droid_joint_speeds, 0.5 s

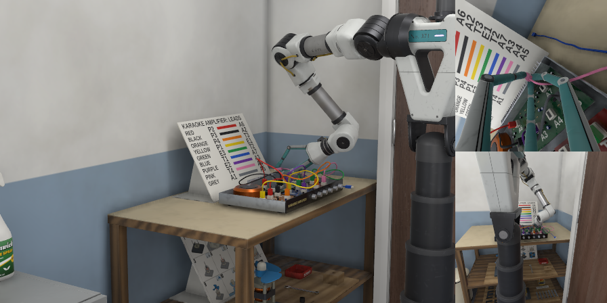R joints 142 92 94 111 -29 -96 23, -70 -695 905, 25 -84 -48, -14 46 -88, 5, tips 0 -18 199, 4 2 200, -4 2 200. Torso joints 497. Base. Camera 1673 1066 1345, -64 -76 -15, -76 64 0

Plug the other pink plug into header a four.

[-0.03, -0.08, -0.03, 0.09, -0.01, -0.04, 0.04, 0.95, 0.000, 0.003, -0.002, -0.004, -0.002, -0.002, 0.005, -0.002, -0.002, 0.000, 0.000, 0.000, 0.000]
